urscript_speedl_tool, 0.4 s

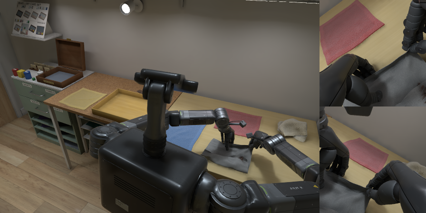R 469 783 851, -16 94 31, 33 -25 91, 0, tips 15 41 125, 21 51 126, 4 47 126, -13 47 122, -28 49 109. L 370 829 893, 3 95 -31, -55 -24 -80, 36, tips 15 -22 125, 21 -73 125, 4 -72 125, -13 -73 122, -28 -75 110. Base. Camera 1602, 0 54 84, 100 1 0

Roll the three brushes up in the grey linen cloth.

speedl(in_tool([0.000, 0.000, 0.000, 0.00, 0.00, 0.00]), a=5) # right
rq_move(254) # right
set_thumb([0.000, 0.000, 0.000]) # right
set_index([0.000, 0.000, 0.000]) # right
set_middle([0.000, 0.000, 0.000]) # right
set_ring([0.000, 0.000, 0.000]) # right
set_little([0.000, 0.000, 0.000]) # right
speedl(in_tool([-0.011, -0.006, -0.003, -0.06, -0.03, 0.40]), a=5) # left
rq_move(191) # left
set_thumb([0.000, -0.023, -0.005]) # left
set_index([0.000, 0.010, -0.002]) # left
set_middle([0.000, 0.003, -0.001]) # left
set_ring([0.000, 0.014, 0.000]) # left
set_little([0.000, 0.012, 0.000]) # left
set_base([0.000, 0.000, 0.000])
